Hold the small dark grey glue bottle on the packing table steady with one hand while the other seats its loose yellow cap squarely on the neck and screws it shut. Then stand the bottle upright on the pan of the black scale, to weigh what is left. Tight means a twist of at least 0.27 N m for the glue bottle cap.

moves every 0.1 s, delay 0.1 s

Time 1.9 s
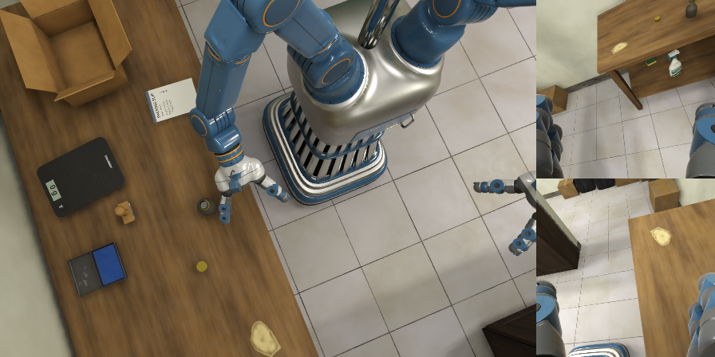C580 R491726279536556425407526474114t500428616i515570617m485570617e498628345 L619706270426554459474533591115t500572616i515429617m485429617e647637358

hold
R500502500 L500502500
R500509500e500509500 L500509500e500509500
R500517500e501518501 L500517500e500518501
R500523500e500523500 L500523501e500523500
R500525500e496524497 L500525501e501523499
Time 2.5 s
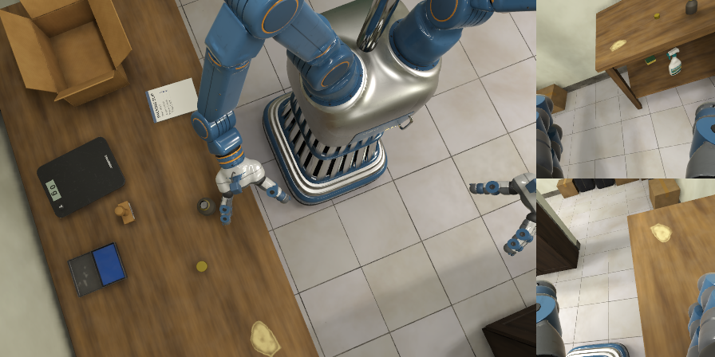C580 R491733279536556425407526474114t500428616i515570617m485570617e497634345 L619713270426554459474533591115t500572616i515429617m485429617e647644358

R499524501e497522498 L500524500e501522499
R500521501e499521500 L500521500e500521499
R500519500e501520500 L500519500e499520500
R500517500e503519501 L500517500e499519501
R499512501e505515504 L500511500e499516503
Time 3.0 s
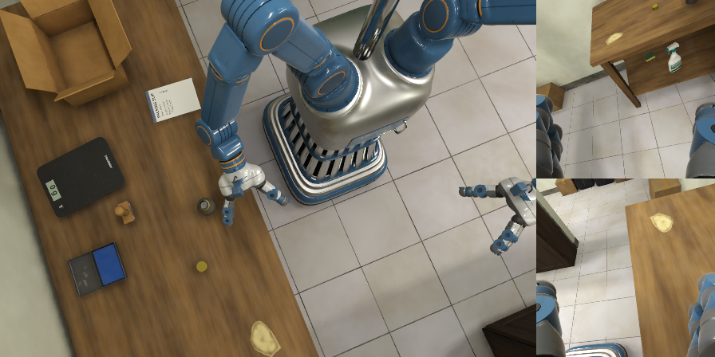C580 R491745279536556425407526475114t500428616i515570617m485570617e497646344 L619725270426554459474533591115t500572616i515429617m485429617e647655357

R501504500
hold
hold
hold
hold
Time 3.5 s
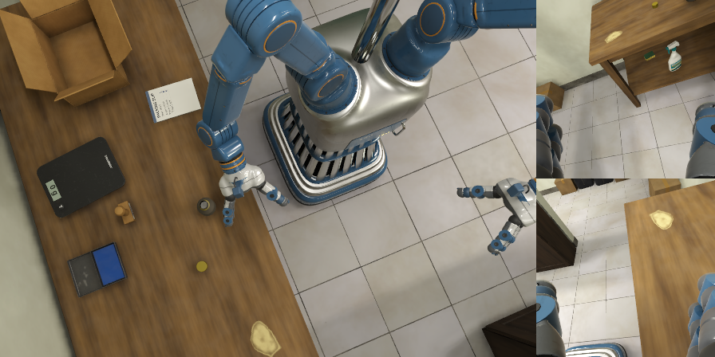C580 R491746279536556425407526474114t500428616i515570617m485570617e498647345 L619726270426554459474533591115t500572616i515429617m485429617e647657358

R495500496500497504500t500503500i500496500m500496500 L489503503t500497500i500505500m500505500
R489501491501494509500t500510500i500490500m500490500 L477506505501500501500t500490500i500510500m500510500
R486501488501491514500t500512500i500488500m500488500 L463509507502500502500t500488500i500512500m500512500
R484501486501489518500t500511499i500490499m500490499 L454512508503499503500t500489499i500511499m500511499
R484501485502487519500t500510499i500490499m500490499 L451512510503499503500t500490499i500511499m500511499
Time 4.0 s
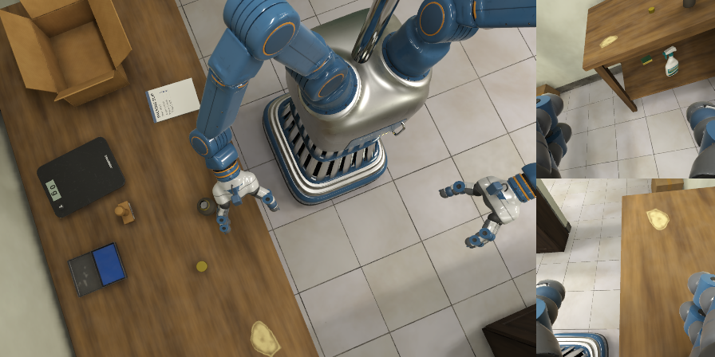C580 R486747274534564431408508463097t500439616i515559618m485559618e497648344 L604730273425553460472529591097t500561616i515441618m485441618e644656357

R484502485503486519500t500511500i500489500m500489500 L451512510503500502500t500489500i500511500m500511500
R484503486503485518500t500512500i500488500m500488500 L451513510504500501500t500498500i500502500m500502500
R484503486503485517500t500512500i500488500m500488500 L450513509505499500500t500494500i500504500m500504500
R484503485503484517500t500511500i500488500m500488500 L450513509505499499500i500503500m500503500
R484504485503484517500t500512500i500488500m500488500 L451513510505499498500t500498500i500502500m500502500
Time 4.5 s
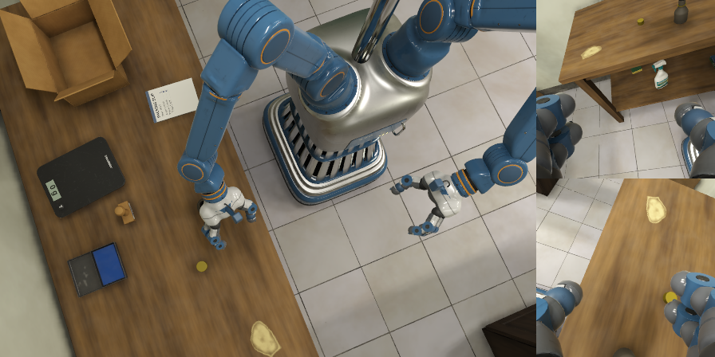C580 R477748266528578443425481437067t500455616i515544617m485544617e494650340 L577737278425555464471521593080t500552616i515450617m485450617e638656352

R484505486503483516500t500511500i500489500m500489500 L451514510505499498500t500495500i500505500m500505500
R484505486504483515500t500503500i500498500m500498500 L451514509505499498500t500499500i500501500m500501500e478504483
R484506486504483514500t500502500i500498500m500498500 L451514509505499499500t500495500i500504500m500504500e478506481
R484507486504482514500t500502500i500499500m500499500 L451514509504499500500t500501500i500499500m500499500e481510479
R485507487505481514500t500505499i500496499m500496499 L451514509503499501500t500501500i500499500m500499500e481513477
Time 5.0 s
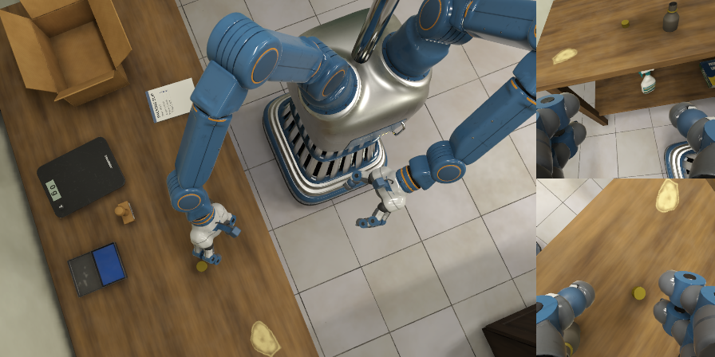C580 R468751258521588457457469415051t500462616i515537618m485537618e489655332 L549745283427560468470513594073t500548616i515453617m485453617e627660341

R486508487505481513500t500503500i500497500m500497500 L451515509502499503500t500501500i500499500m500499500e472512479
R486510487505481512500t500503499 L451515510501500506500e460509483
R486511487506481511500t500505499i500496499m500496499 L451516509500499508500
R486512488506480511500t500501500i500499500m500499500 L452516507500499510500
R487513489506480510500t500499500i500499500m500499500 L453517507500499511500
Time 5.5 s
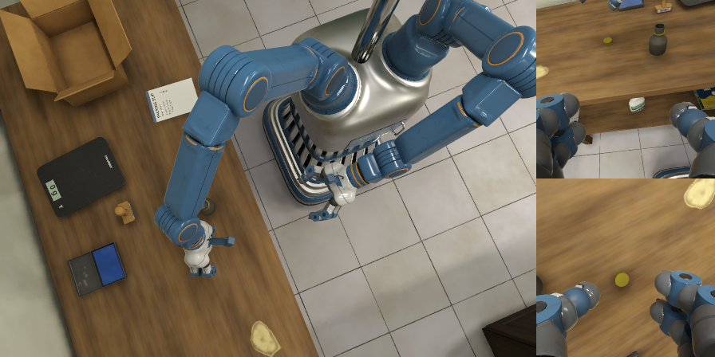C580 R460757250513596474499474404042t500468615i515532617m485532617e485663322 L522755288420552469468507594075t500549616i515452617m485452617e606666332

R489514489506480509500 L453518507500499512500
R490516490507479509500 L453519508499499512500
R491517491507479508500 L453520507499499513500e463535484
R491518492508479507500 L453521506499500514500e466541484
R493520493508479507500 L455523506498500513500e466544487
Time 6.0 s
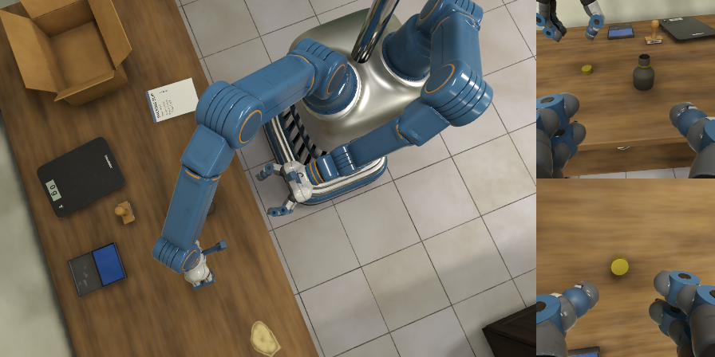C580 R455766245505599490540489409044t500466616i515533617m485533617e482674310 L496766291411532468466501594075t500549616i515452617m485452617e584683323

R494521495508481506500 L457525506497500511500e466545492
R496522496505486504500 L464524504497500508500e471541496
R497523497503492502500 L473522502498500505500e478533499
R498518499 L483517500e485524500
R499513500500499500500 L490513499e492518499
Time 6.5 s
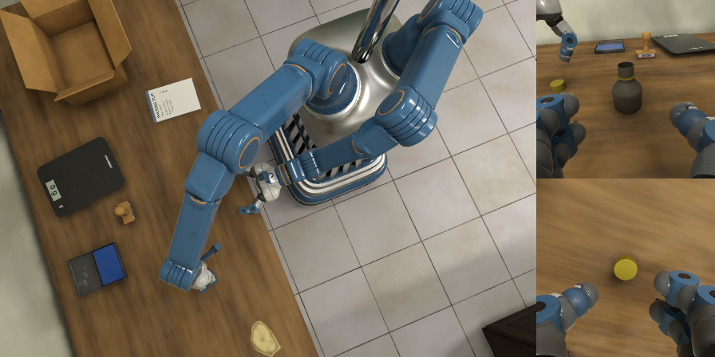C580 R452778243500600500560500420044t500466616i515533617m485533617e481684303 L478779293408520467466500594075t500549616i515452617m485452617e570703321

R500506500 L496507500
L499502500
hold
hold
R500503501t500502500i500497500m500497500 L495503498t500497500i500503500m500503500
R500507501t500501500i500499500m500499500 L489507496t500495500i500505500m500505500
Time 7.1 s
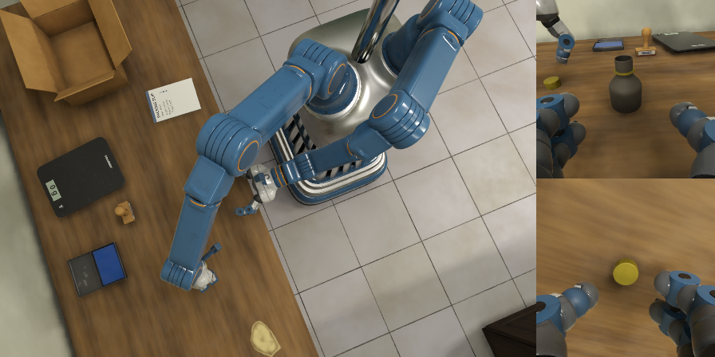C580 R452780243500600500560500420044t500466616i515533617m485533617e481685302 L477781292408520467466500594075t500549616i515452617m485452617e568706321

R500511501t500503499i500497499m500497499 L483510494
R500513501t500503500i500497500m500497500 L478511492t500498500i500502500m500502500
R500514501t500502500i500498500m500498500 L475510491t500497500i500502500m500502500
R500514501t500500501 L474509491i500502500m500502500
R500512500t500501500i500499500m500499500 L477507492
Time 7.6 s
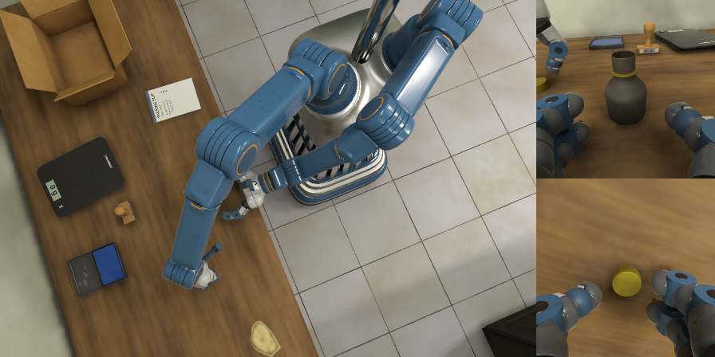C580 R453786243500600500560500420038t500469615i515529617m485529617e480689301 L466786288408520467467500594066t500545616i515456617m485456617e561717324

R500509500t500504499i500497499m500497499 L481504493t500495499i500505499m500505499
R500506501t500501500i500499500m500499500 L486502495t500499500i500501500m500501500
R500504501t500503499i500497499m500497499 L490501497i500501500m500501500
Rt500499501i500501501m500501501 L494500499
Rt500500501 Lt500501500
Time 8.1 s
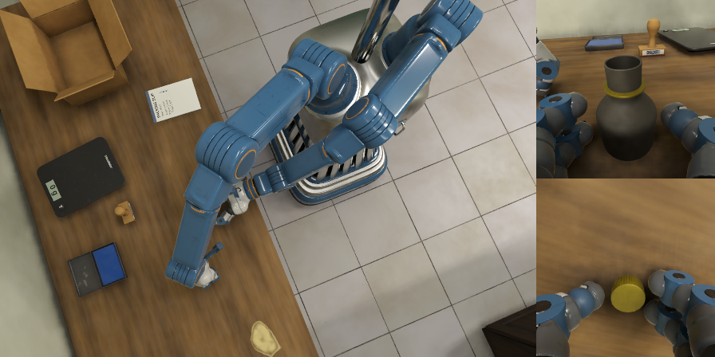C580 R452790243500600500560500420034t500471615i515528617m485528617e480691300 L457788285408520467466500594061t500542616i515459617m485459617e558723326

Rt500499501
hold
Rt500502500i500497500m500497500 Lt500497500i500503500m500503500
Rt500505500i500494500m500494500 Lt500495500i500505500m500505500
R499500500 L500500499
Rt500505500i500494500m500494500 Lt500495500i500505500m500505500
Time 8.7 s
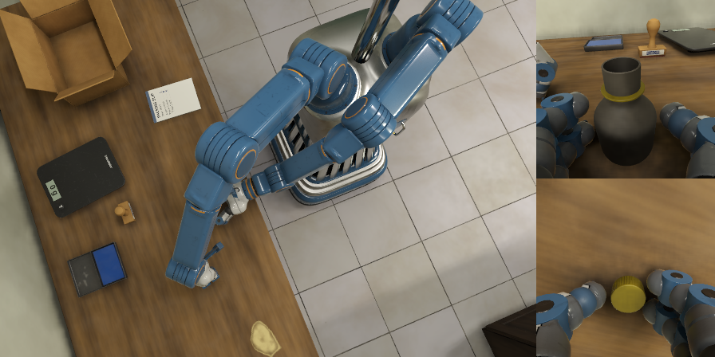C580 R452790243500600500560500420029t500473616i515525618m485525618e480691300 L457788285408520467466500594055t500539616i515462617m485462617e557723326

Rt500505500i500494500m500494500 L500500500t500495500i500505500m500505500
Rt500505500i500494500m500494500 Lt500495500i500505500m500505500
Rt500505500i500494499m500494499 Lt500495500i500505500m500505500
Rt500501499i500498499m500498499 Lt500495500i500505500m500505500
Rt500504498i500496498m500496498 Lt500501500i500505500m500499500
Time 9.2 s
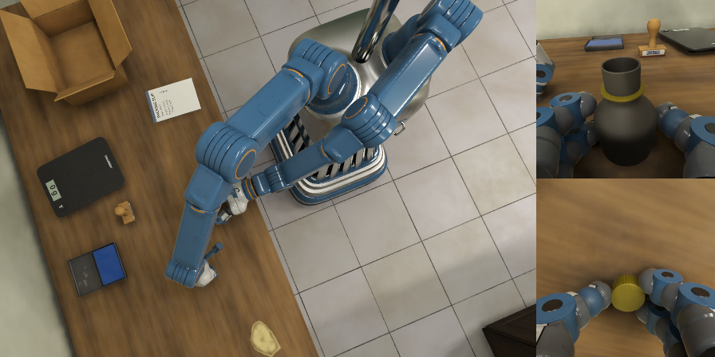C580 R452790243500600500560500420020t500477617i516520618m485520618e480691300 L457788285408520467466500594045t500534616i515467617m485467618e557723326

Rt500507496i500494497m500494497 Lt500498499i500501499m500502499
Rt500508496m500493497 Lt500495498i500503499m500504499
Rt500508496i499494497 Lt500491497i500504498m500507498
R500500500i499494497m501493497 Lt500491497i500505498
Lt500492498
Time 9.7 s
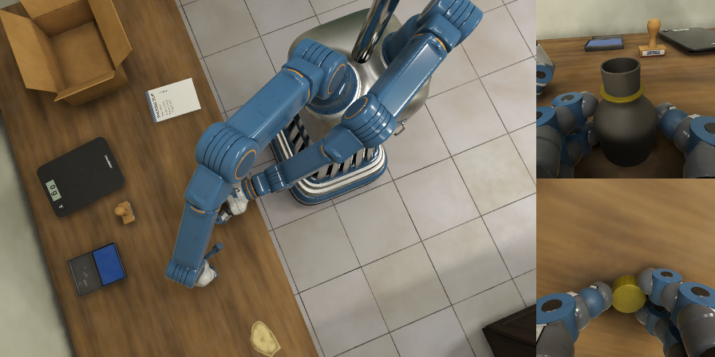C580 R452790243500600500560500420018t500478615i516519617m484520618e480691300 L457788285408520467466500594043t500533615i515468617m485467617e557723326

Rt500507497
Li500505499
hold
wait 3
R500491500
R500481501500499500500
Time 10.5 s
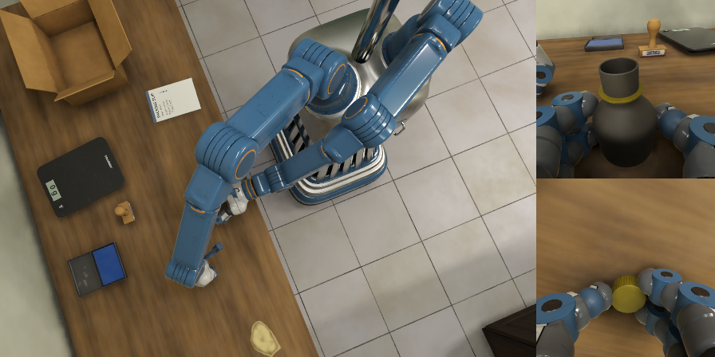C580 R452790243500600500560500420018t500478615i516519617m484519618e480690300 L457788285408520467466500594042t500533615i516468617m484467617e557723326

R501471503500494500500i498494497m502493496
R501466506500489500500
R500466509501485500500
R500469511501483500500 Li498505499m501507498
R501473515500483500500
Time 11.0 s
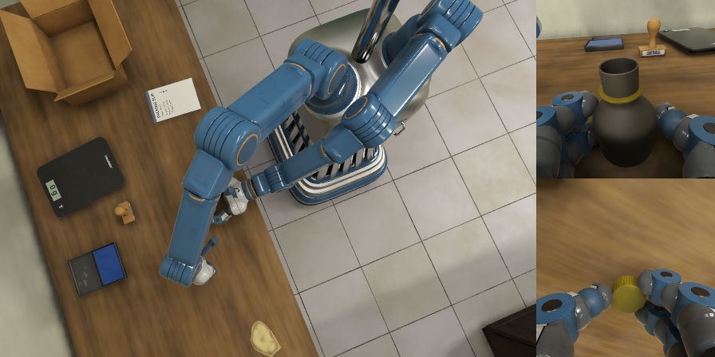C580 R452774246500600500574500432018t500478615i516519617m484519617e481679307 L457788285408520467466500594042t500532615i516468617m485467617e557723326

R501476519500483500500
R502480523500483500500
R502485527500483500500i497495498m503494497
R502490529500482500500
R502494531501482500500
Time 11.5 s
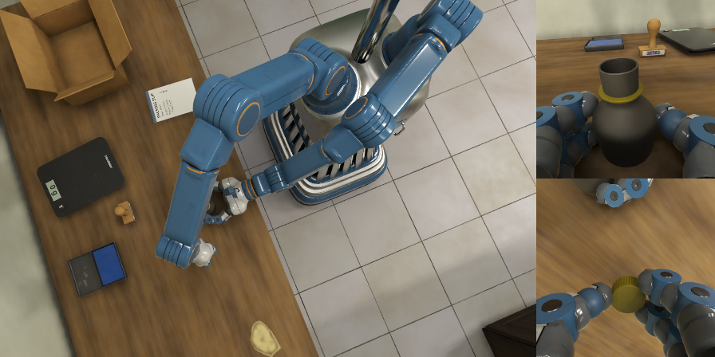C580 R453763258500600499592500460018t500478615i516519617m484519617e482667319 L457788285408520467466500594042t500533615i515468617m485467617e557723326

R502497531501483500500
R502499531500483499500
R502502531500483499500
R502505530500484500500
R502508526500487500500
